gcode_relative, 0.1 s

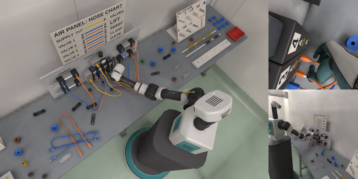R 664 -307 908, 67 36 -65, -35 -61 -71, 11, tips 17 28 107, 18 66 108, 6 44 74, -10 41 66, -22 40 58. Base. Camera 302 382 2301, 7 -43 -90, -92 -38 11

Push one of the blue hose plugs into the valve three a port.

G91 G1 X-7.2 Y-1.5 Z5.1 A0.0 B0.0 C0.0 S10.5
